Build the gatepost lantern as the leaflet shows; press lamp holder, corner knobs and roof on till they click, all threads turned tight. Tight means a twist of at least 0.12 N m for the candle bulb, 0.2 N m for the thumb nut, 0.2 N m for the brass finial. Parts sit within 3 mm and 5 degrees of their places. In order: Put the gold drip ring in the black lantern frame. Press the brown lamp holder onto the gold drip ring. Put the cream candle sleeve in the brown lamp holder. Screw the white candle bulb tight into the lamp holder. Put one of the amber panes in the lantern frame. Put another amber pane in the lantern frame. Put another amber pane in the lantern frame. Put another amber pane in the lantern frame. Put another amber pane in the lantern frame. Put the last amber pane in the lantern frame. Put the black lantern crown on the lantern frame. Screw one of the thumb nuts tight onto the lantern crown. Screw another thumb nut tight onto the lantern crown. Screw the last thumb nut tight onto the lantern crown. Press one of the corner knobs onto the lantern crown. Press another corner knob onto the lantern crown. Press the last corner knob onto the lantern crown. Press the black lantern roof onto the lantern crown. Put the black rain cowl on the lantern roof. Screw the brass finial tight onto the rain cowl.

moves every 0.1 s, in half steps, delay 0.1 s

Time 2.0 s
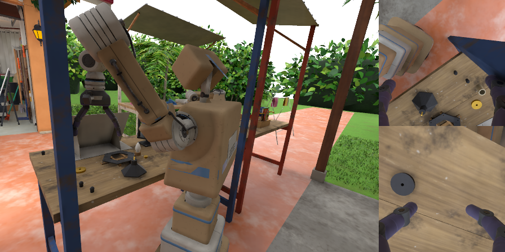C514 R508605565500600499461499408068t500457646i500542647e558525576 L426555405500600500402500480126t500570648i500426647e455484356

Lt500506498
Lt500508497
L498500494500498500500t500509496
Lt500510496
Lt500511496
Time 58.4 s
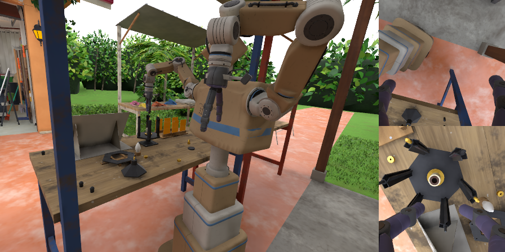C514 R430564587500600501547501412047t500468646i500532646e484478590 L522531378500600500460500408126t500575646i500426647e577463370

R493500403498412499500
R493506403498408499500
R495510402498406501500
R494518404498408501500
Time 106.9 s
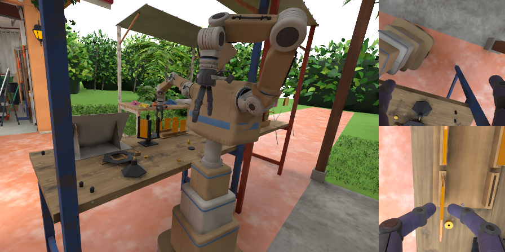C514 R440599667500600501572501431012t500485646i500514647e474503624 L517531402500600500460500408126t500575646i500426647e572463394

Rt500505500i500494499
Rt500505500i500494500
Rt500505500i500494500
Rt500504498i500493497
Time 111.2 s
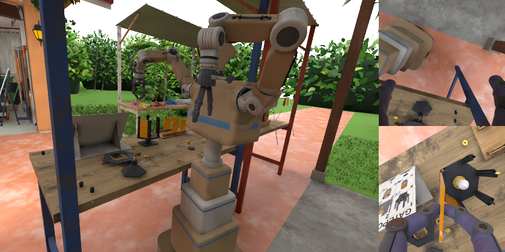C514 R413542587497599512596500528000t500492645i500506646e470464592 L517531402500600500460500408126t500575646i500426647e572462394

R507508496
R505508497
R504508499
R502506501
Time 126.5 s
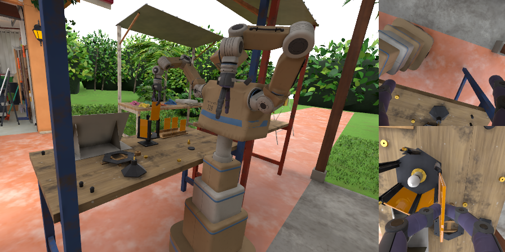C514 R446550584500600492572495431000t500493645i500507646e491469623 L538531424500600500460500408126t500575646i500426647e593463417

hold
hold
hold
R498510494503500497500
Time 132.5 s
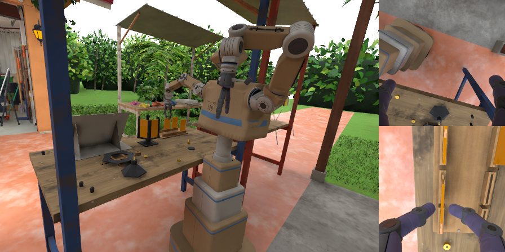C514 R458597685500600500572500430017t500483646i500517646e496502647 L538531425500600500460500408126t500575646i500426647e593463417

R504510499
hold
hold
hold
Rt500505500i500496500
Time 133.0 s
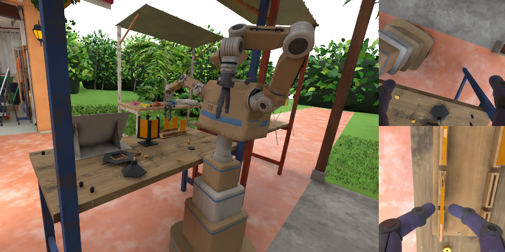C514 R458599684500600500572500430017t500483646i500517646e495504647 L538531424500600500460500408126t500575646i500426647e593463417

hold
Rt500505500i500496500
Rt500505500i500496500
Rt500505500i500496500
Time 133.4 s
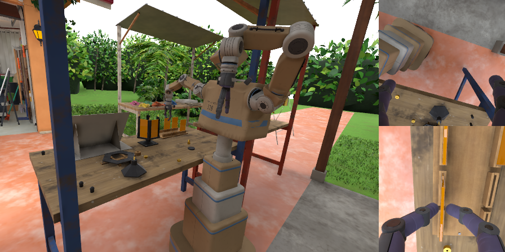C514 R458599685500600500572500430008t500488646i500513646e495504647 L538531424500600500460500408126t500575646i500426647e593463417

Rt500505500i500496500
Rt500505500i500495500
Rt500504498i500493497
Rt500513493i500479489
Rt500522486i500467479
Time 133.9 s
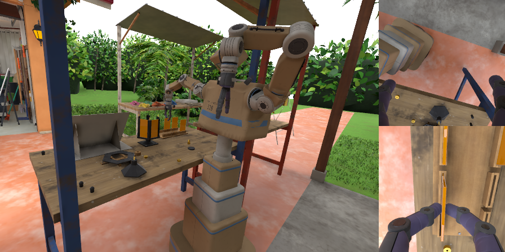C514 R458599685500600500572500430000t500493646i500509647e495504647 L538531424500600500460500408126t500575646i500426647e593463417

R502496499t500524484i500465476
R502492499t500524485
R504478499t500523486
R504458499i500465477
R504430499500502500500
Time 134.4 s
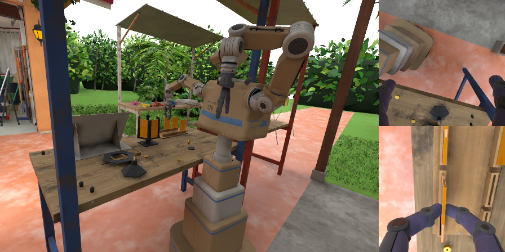C514 R457597685500600500572500430000t500494645i500508646e496503647 L538531425500600500460500408126t500575646i500426647e593463417

R503404497499504498500
R503386495501506498500
R500382492503510497500
R499388488503512495500
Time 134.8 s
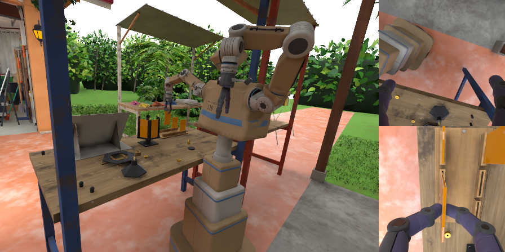C514 R458579685500600501570501428000t500495645i500508646e497492644 L538531424500600500460500408126t500575646i500426647e593463417

R496402485503512495500
R495418483503510495500
R497430482501508496500
R498444484499506498500
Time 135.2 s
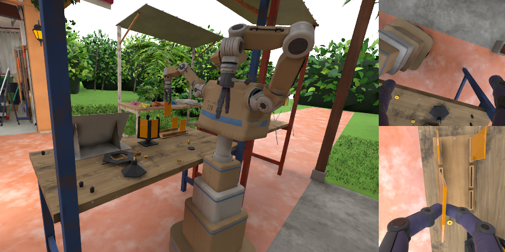C514 R456558682504600504563501423000t500495645i500508646e493481636 L538531424500600500460500408126t500575646i500426647e593463417

R498460486500504500500
R502476491
R503490495499502498500
hold
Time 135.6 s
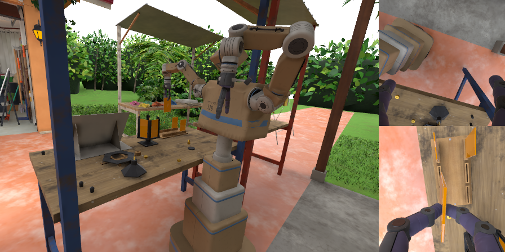C514 R455549679505600505561501421000t500495645i500508646e492477631 L538531424500600500460500408126t500575646i500426647e593463417

hold
hold
B501501505
B506506518
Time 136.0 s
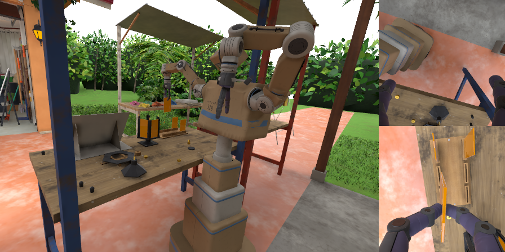C514 R455549679506600505560500420000t500495645i500508646e491477631 L538531425500600500460500408126t500575646i500426647e593463417

B512512535
B517517549
B520521558
B520520557
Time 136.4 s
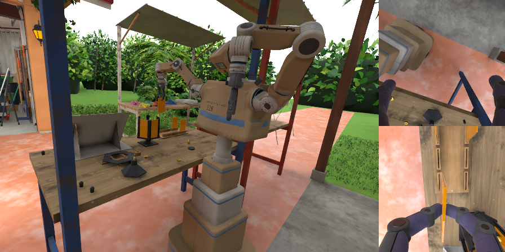C514 R440549661505600505568500427000t500495645i500508646e480477616 L547530416500600500469500405126t500575646i500426647e602463413

B518518551
B513513539
B506506519
hold
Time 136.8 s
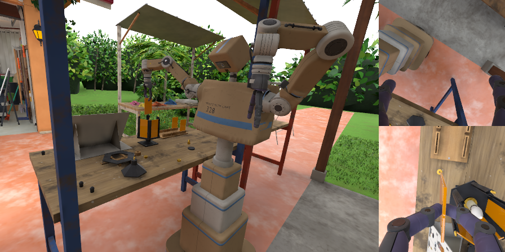C514 R419549630505600506578500437000t500495645i500508646e465477592 L561531403500600500484500401126t500575646i500426647e616463410

hold
hold
hold
hold
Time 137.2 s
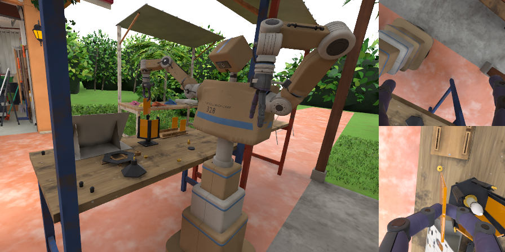C514 R418549629504600506578500438000t500495645i500508646e464477591 L562530404500600500484500401126t500575646i500426647e617463410

hold
hold
hold
hold
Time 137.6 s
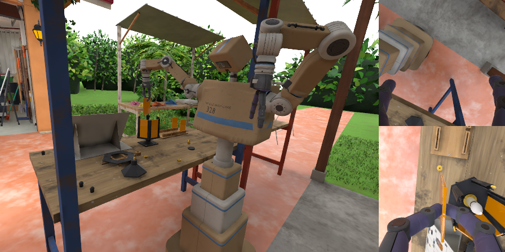C514 R418549628504600506578500438000t500495645i500508646e464477591 L562531403500600500484500401126t500575646i500426647e617463409

R505478488502502499500
R506458474502506499500
R502446454503510497500
R495444439503510497500
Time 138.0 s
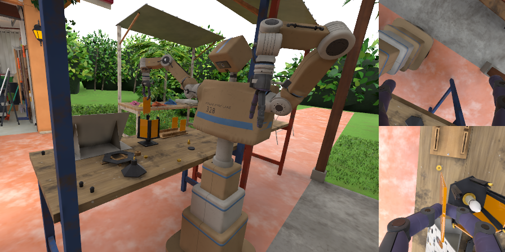C514 R419545626505600507577500436000t500495645i500508646e465475588 L562530403500600500484500401126t500575646i500426647e617463409

R491456434503508497500
R492472436501508498500
R495496450
R499518463499502498500
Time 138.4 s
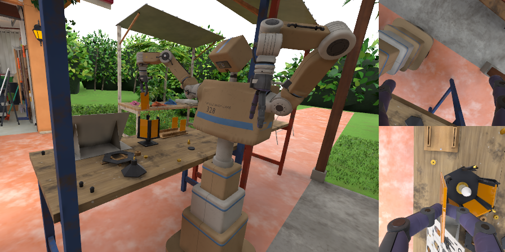C514 R417536613507599509573501431000t500495645i500508646e464469579 L562531403500600500484500401126t500575646i500426647e617463409

R502524483
R503522495
R504512499
hold
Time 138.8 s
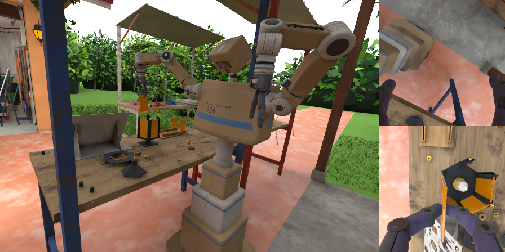C514 R416541608509599509572500431000t500495645i500508646e464470580 L562530403500600500484500401126t500575646i500426647e617463410

R504496499i500464476
hold
hold
hold
R502498499500502500500
